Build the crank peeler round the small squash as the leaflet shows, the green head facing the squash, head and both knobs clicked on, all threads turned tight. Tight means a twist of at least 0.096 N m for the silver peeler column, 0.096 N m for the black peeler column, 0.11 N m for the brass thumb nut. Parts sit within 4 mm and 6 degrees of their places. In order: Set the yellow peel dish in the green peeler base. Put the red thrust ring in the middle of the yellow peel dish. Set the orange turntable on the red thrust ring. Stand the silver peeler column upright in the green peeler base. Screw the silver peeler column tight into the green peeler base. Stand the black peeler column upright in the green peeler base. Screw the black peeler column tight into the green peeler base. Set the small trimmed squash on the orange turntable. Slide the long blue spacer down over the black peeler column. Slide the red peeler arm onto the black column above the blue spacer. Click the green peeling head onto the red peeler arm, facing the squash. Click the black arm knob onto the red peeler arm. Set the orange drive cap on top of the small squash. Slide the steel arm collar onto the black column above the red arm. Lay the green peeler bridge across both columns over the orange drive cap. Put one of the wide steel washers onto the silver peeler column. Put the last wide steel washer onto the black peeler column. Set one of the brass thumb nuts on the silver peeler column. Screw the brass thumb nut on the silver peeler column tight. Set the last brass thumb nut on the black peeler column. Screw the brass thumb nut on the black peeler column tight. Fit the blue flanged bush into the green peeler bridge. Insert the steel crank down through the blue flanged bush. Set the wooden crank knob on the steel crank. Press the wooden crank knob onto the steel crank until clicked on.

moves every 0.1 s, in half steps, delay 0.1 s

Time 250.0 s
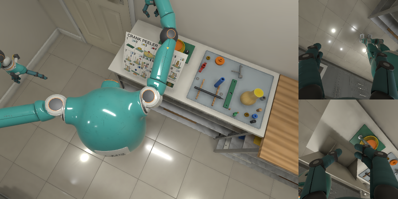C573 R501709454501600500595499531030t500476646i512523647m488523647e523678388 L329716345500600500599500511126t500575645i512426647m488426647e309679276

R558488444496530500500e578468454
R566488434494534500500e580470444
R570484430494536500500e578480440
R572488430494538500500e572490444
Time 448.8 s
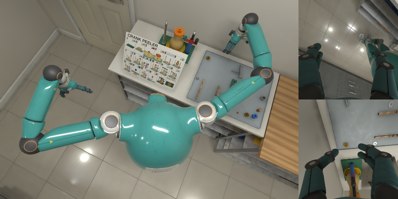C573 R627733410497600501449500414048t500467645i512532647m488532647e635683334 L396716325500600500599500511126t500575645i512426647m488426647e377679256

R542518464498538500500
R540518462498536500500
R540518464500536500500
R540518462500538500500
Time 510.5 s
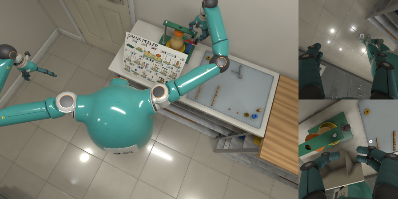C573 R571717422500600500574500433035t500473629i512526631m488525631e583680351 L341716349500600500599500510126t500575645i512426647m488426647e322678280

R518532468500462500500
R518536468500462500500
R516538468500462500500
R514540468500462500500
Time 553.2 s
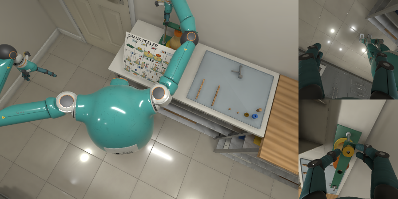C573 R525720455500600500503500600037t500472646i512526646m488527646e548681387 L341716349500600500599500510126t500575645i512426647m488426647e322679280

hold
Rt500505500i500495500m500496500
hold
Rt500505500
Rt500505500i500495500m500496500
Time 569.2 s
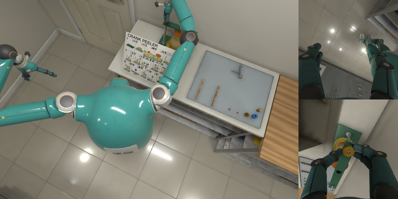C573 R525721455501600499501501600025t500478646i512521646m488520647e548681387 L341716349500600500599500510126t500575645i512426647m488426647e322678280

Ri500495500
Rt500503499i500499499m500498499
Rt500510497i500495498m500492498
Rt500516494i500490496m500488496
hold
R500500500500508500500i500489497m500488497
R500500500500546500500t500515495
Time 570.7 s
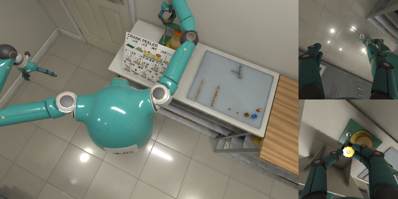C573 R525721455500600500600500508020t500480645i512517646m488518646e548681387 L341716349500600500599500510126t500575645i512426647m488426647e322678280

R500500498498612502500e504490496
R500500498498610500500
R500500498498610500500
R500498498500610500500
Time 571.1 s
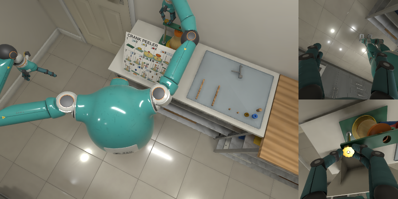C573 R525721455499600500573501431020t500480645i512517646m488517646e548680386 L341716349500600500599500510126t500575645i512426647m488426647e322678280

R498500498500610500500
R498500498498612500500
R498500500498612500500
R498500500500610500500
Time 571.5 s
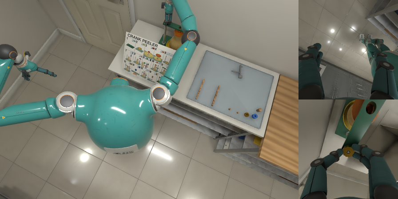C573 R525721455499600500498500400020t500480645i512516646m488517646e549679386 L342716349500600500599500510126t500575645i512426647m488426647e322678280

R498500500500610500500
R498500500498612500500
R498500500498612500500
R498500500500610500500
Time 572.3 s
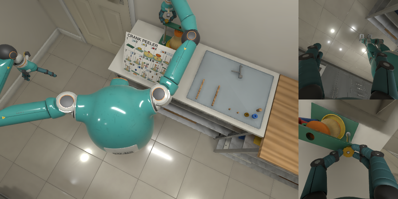C573 R525721455501600501401501511020t500480645i512516646m488517646e549678386 L341716349500600500599500510126t500575645i512426647m488426647e322678280

R500500502500604500500e496488498
R500500502500566500500
R500500502500476500500
Ri500491496m500483494
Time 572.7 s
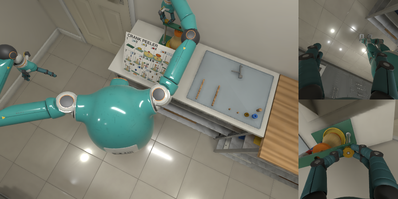C573 R525721455501600500421501561020t500479645i512514646m488518646e548676385 L341716349500600500599500510126t500575645i512426647m488426647e322678280

hold
hold
hold
R500500502500504500500
R500500502500508500500
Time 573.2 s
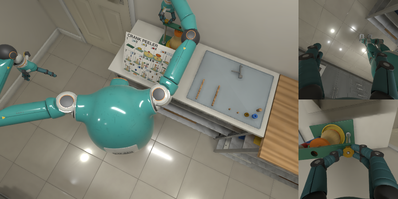C573 R525721455501600500412501548020t500480645i512515646m488518646e548676385 L341716349500600500599500510126t500575645i512426647m488426647e322678280

R500500502500510500500
R500500502500510500500
R500500502500510500500
R500500502500512500500
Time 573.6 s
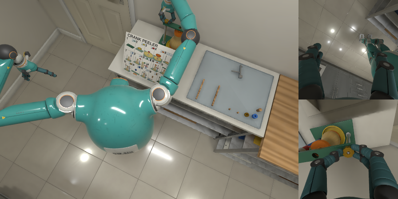C573 R525721455501600500416501555020t500480645i512515646m488518646e548676385 L341716349500600500599500510126t500575645i512426647m488426647e322678280

R502500502502512500500
R502500502502512500500
R502500502500512500500
R502500502500512500500
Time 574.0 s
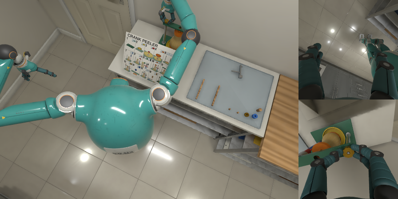C573 R525721455501600501421500562020t500480645i512514645m488518646e549676385 L341716349500600500599500510126t500575645i512426647m488426647e322678280

R502500504500508500500
R502500504500506500500
hold
R504500504500504500500
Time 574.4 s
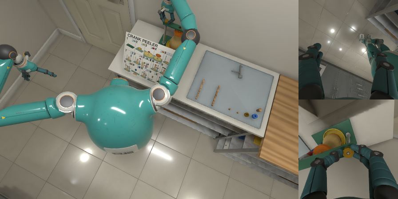C573 R524721455501600500426500567019t500480645i512513645m488518647e548676385 L341716349500600500599500510126t500575645i512426647m488426647e322678280

R504500502500504500500
R504500502500504500500
R504500504500504500500
R504500504500506498500i500493497
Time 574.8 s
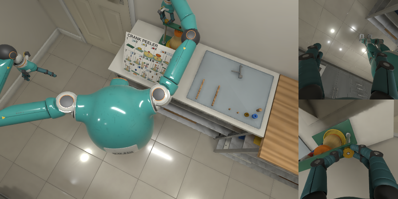C573 R524721455501600500427500569019t500480645i512513645m488518647e548676385 L341716349500600500599500510126t500575645i512426647m488426647e322678280

hold
R504500504500504500500
R504500504500504500500
R504500502502506500500
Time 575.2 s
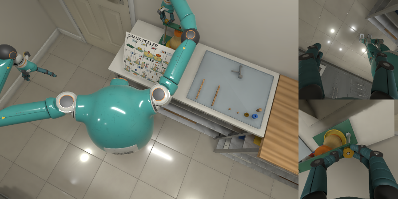C573 R524721455501600500429501571019t500480645i512513645m488518647e548676385 L341716349500600500599500510126t500575645i512426647m488426647e322678280

hold
R504500504500504500500
R504500504500506500500
Ri500494498m500482493
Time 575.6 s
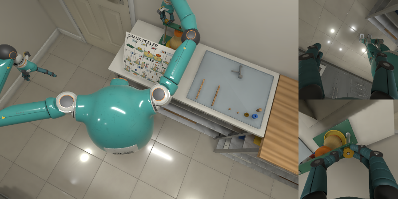C573 R524721455501600500431500573019t500480645i512512645m488519647e548676385 L341716349500600500599500510126t500575645i512426647m488426647e322678280

R506500504500504500500
R506500504500504500500
R504500504500504500500
hold
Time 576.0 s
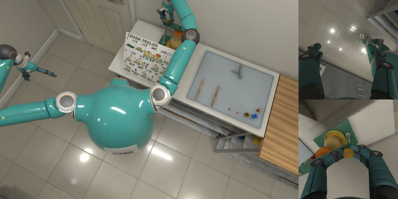C573 R524721455501600500433500575019t500480645i512512645m488519647e548676385 L341716349500600500599500510126t500575645i512426647m488426647e322678280

hold
R500500502500500500500
hold
R502500502t500519492i500496498m500481492
hold
R500500500
hold
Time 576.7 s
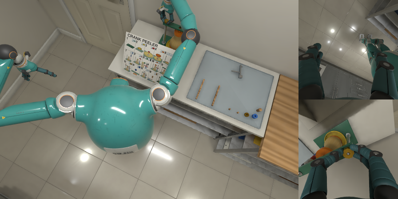C573 R524721455500600500434500575018t500480645i512512645m488519646e548676385 L341716349500600500599500510126t500575645i512426647m488426647e322678280

R500500502
hold
R500500500
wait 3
Rt500515494i500497499m500484494
Rt500506498i500499499m500494498
Rt500499500i500501500m500501500
Rt500498500i500502500m500502500
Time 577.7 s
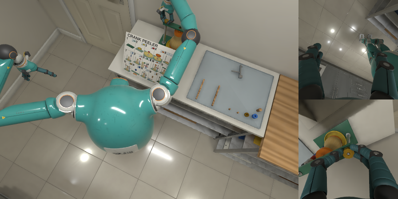C573 R524721454500600500434500575019t500480645i512512645m488519646e549676385 L341716349500600500599500510126t500575645i512426647m488426647e322678280

Rt500497500i500503500m500503500
Rt500496500i500504500m500504500
Rt500489500i500515501m500509500
Rt500492500
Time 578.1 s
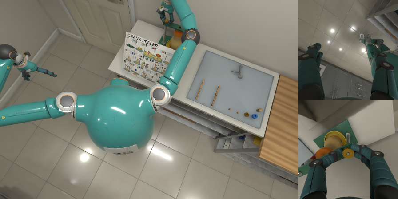C573 R524721455500600500434500575026t500476645i512515645m488523647e548676385 L341716349500600500599500510126t500575645i512426647m488426647e322678280

Ri500512501
hold
hold
hold
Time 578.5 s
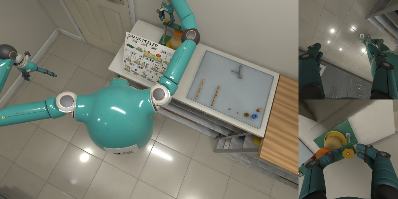C573 R524721455501600500434500575044t500469645i512529646m488530647e548676385 L341716349500600500599500510126t500575645i512426647m488426647e322678280

R500498500
R502478502
R504454504
R504442502
R502446500
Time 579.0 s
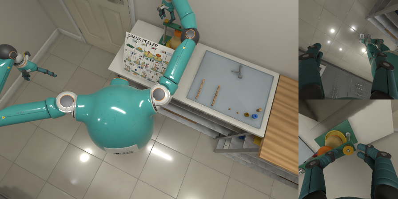C573 R524716455500600500434500575045t500468645i512530646m488530647e547674385 L341716349500600500599500510126t500575645i512426647m488426647e322678280

R500458500
R500470500
hold
R500496500
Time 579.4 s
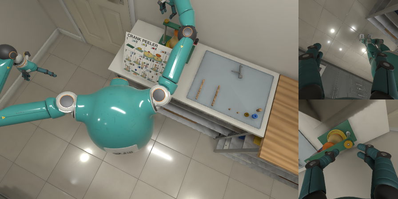C573 R525707455500600500434500575045t500468645i512530646m488530647e542670386 L341716349500600500599500510126t500575645i512426647m488426647e322678280

hold
hold
B499498497
B497493487
B495485473
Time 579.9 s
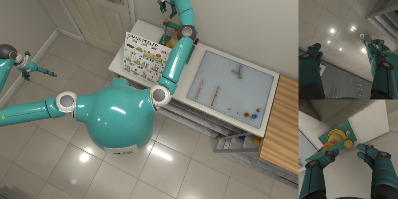C573 R525706455501600500434500575045t500468645i512530646m488530647e543670385 L342716349500600500599500510126t500575645i512426647m488426647e322678281

B492478461
B489472452
B488470448
B489472450
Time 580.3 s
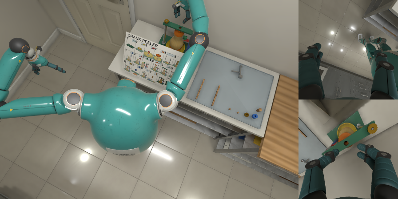C573 R550706444501600500443501582045t500468645i512530646m488530647e560670373 L356716359500600499600500499126t500575645i512426647m488426647e329678293

B491476457
R494500502500500498500 B493482467
B496490481
hold
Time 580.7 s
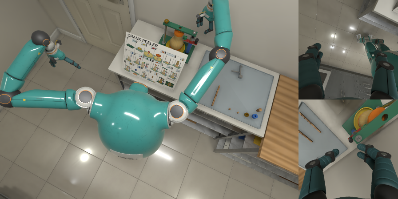C573 R580706426501600500454500589045t500468645i512530646m488530647e580670355 L376716368500600499599500486126t500575645i512426647m488426647e340678306

hold
hold
hold
hold
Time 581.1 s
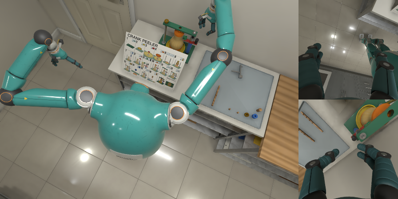C573 R581706425501600500455501589045t500468645i512530646m488530647e581670353 L377716368500600499599500485126t500575645i512426647m488426647e341678307

hold
hold
hold
R506504492500496500500
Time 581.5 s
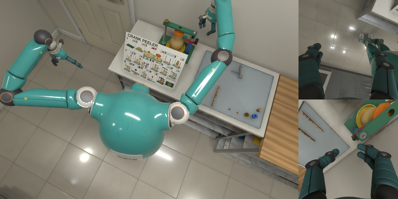C573 R581706425501600500455501589045t500468645i512530646m488530647e581670353 L377716368500600500599500485126t500575645i512426647m488426647e341678307

R514510482500490500500
R522514472500484500500
R526518464500480500500
R536526454500472500500
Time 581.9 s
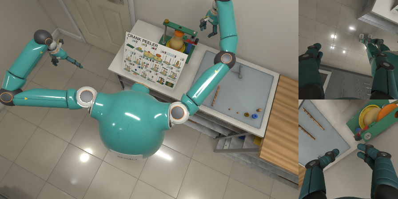C573 R584708421501600500449501586045t500468645i512530646m488530647e586671350 L377716368500600500599500485126t500575645i512426647m488426647e341678307

R544532444500466500500
R548534438500464502500
R548532438500462502500
R548532438500462500500
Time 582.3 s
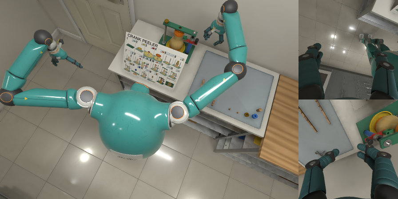C573 R593715410501600501430500572045t500468645i512530646m488530647e598674337 L377716368500600500599500485126t500575645i512426647m488426647e341678307

R548534438500464500500
R548534438500464500500
R548532438500464500500
R548532438498464500500
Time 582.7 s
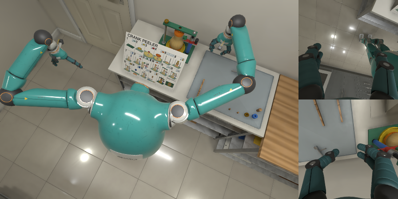C573 R603722396501600501413500549045t500468645i512530646m488530647e607677322 L377716368500600500599500485126t500575645i512426647m488426647e341678307

R548534438498462500500
R548534440500462500500
R548534440500464500500
R548534438500464500500
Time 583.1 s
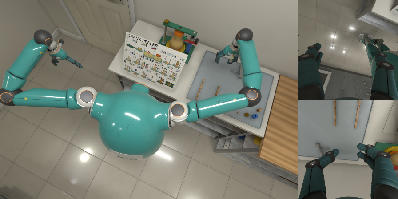C573 R614729383501600501403501523045t500468645i512530646m488530647e611679308 L377716368500600500599500485126t500575645i512426647m488426647e341678307

R548534438500464500500
R546532440500464500500
R548532440500462500500
R548534438500462500500
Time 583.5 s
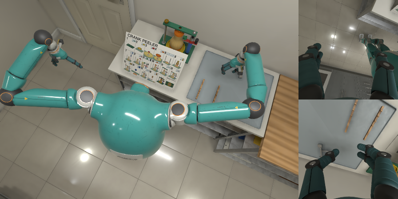C573 R625736369500600501400501496045t500468645i512530646m488530647e612679295 L377716368500600500599500485126t500575645i512426647m488426647e341678307

R548534438500462500500
R548532438500464500500
R548534438500464500500
R548534438500462500500
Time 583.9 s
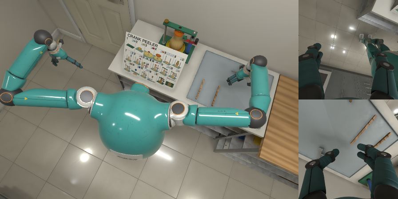C573 R635744355500600501405500468045t500468645i512530646m488530647e611679284 L377716368500600500599500485126t500575645i512426647m488426647e341678307

R548532440500462500500
R548534440500462498500e494504470
R548534438500462498500
R548532440502464500500
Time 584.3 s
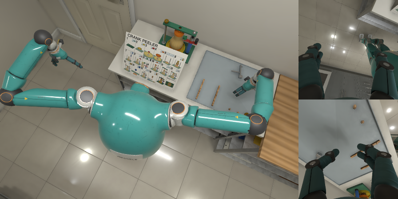C573 R646751342500600500418500442045t500468645i512530646m488530647e610678277 L377716368500600500599500485126t500575645i512426647m488426647e341678307

R550534438500464500500
R550534438500462498500
R546532440500462498500
R544530444500466500500
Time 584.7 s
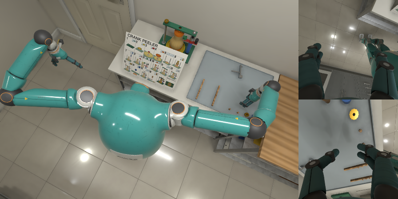C573 R656759328500600500437500422045t500468645i512530646m488530647e609679274 L377716368500600500599500485126t500575645i512426647m488426647e341679307

R540528450500470500500
R532522460500474498500
R524518468500480498500
R516512480500488500500
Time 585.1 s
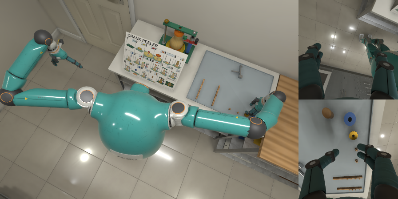C573 R665764317500600500457500410045t500468645i512530646m488530647e610680274 L377716368500600500599500485126t500575645i512426647m488426647e341679307

R508506490500494500500
R504502494500496500500
R504502494500496500500
R504504494500496500500
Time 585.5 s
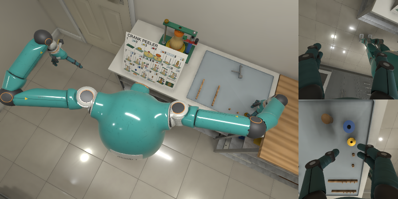C573 R667766314499600500463500407045t500468645i512530646m488530647e610680275 L377716368500600500599500485126t500575645i512426647m488426647e341679307

R504504496
R506504496500498500500
R504502494500496498500
R502502496
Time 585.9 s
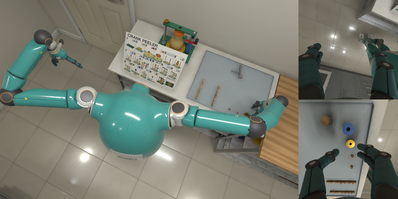C573 R668767312499600500465500406045t500468645i512530646m488530647e610680276 L377716368500600500599500485126t500575645i512426647m488426647e341679307

hold
hold
hold
hold
R496520496500500502500
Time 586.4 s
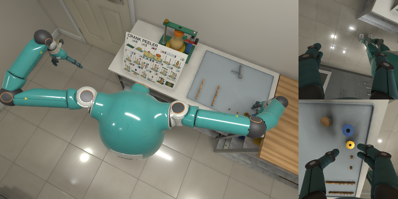C573 R669767312500600500466500406045t500468645i512530646m488530647e610680275 L377716368500600500599500485126t500575645i512426647m488426647e341679307

R494542494
R496548496
R498544498
R500536500
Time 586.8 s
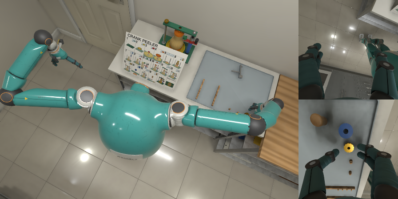C573 R668776311499600500466500406045t500468645i512530646m488530647e611681278 L377716368500600500599500485126t500575645i512426647m488426647e341679307

R500526500
R500514500
hold
hold
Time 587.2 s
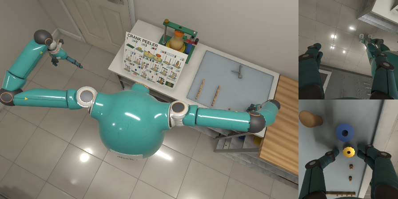C573 R668780311499600500466500406045t500468645i512530646m488530647e612683281 L377716368500600500599500485126t500575645i512426647m488426647e341679307

Rt500503500i500496500m500496500
Rt500504500i500495500m500495500
Rt500504500m500495500
Rt500504500i500495500m500495500
Rt500504500i500495500m500495500
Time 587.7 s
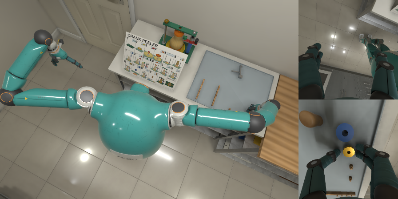C573 R668780311499600500467500406037t500472645i512526646m488526647e612683281 L377716368500600500599500485126t500575645i512426647m488426647e341679307

Rt500504500m500495500
Rt500504500i500496500m500495500
Rt500504500i500496500m500495500
Rt500504500i500496500m500495500
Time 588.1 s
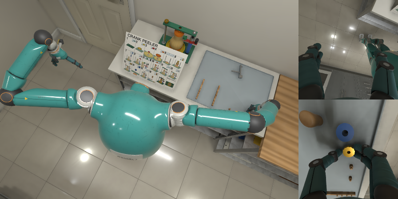C573 R668780311499600500467500406027t500477645i512521646m488520647e612683281 L377716368500600500599500485126t500575645i512426647m488426647e341679307

Rt500504500i500496500m500498500
Rt500499500i500499500m500500499
Rt500506498i500495499m500494498
Rt500514495i500490496m500488496
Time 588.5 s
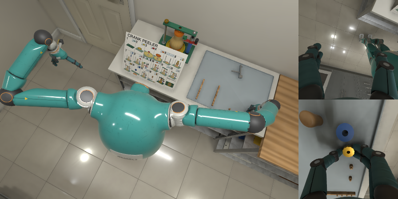C573 R668780311499600500467500406024t500478646i512519647m488519647e612683281 L377716368500600500599500485126t500575645i512426647m488426647e341679307

Rt500520492i500486495m500484495
R500496502
R496476506i500486495
R488456512500498500500
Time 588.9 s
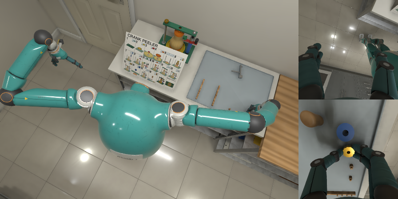C573 R668779311499600500467500406020t500480645i512517646m488517646e612683281 L377716368500600500599500485126t500575645i512426647m488426647e341679307

R474448528500486500500m500485494
R460450546500472500500
R454456558500466500500
R450462564500464500500e498500492
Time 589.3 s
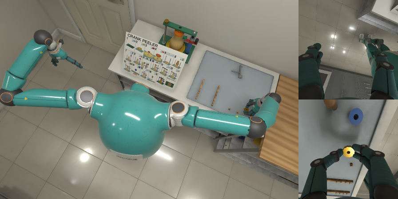C573 R661769319500600500480500402020t500480645i512517646m488517646e610680275 L377716368500600500599500485126t500575645i512426647m488426647e341679307

R448464568500464500500e500504496
R448462566500464500500
R448462566500462500500
R448464566500462502500
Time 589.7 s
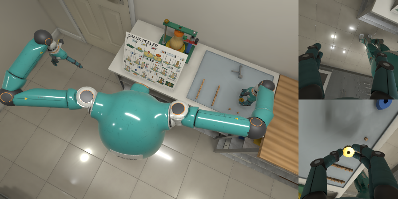C573 R650760333500600500508500400020t500480645i512517646m488517646e610680274 L377716368500600500599500485126t500575645i512426647m488426647e341678307

R448464568500464502500
R446464568500464500500
R446462566500462500500
R448462566500464500500
